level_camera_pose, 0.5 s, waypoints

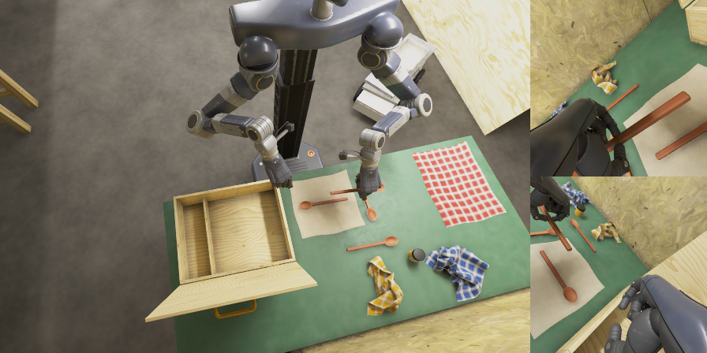R 57 978 398, 0 100 0, 55 0 -84, 12, tips 18 28 106, 17 66 108, 6 43 74, -10 40 66, -21 39 60. L 372 1074 389, 0 100 0, -15 0 99, 2, tips 17 -34 106, 18 -58 108, 6 -45 64, -10 -42 57, -22 -41 53. Base. Camera 2060, 0 92 39, 100 0 0
R514744350500600500555500416012t500500500i500500500m500500500r500500500l500500500 L593769347500600500485500599002t500500500i500500500m500500500r500500500l500500500 B500500500

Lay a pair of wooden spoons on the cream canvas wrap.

Rt500501500 L575781351500600500484500599000t500498499i501504498
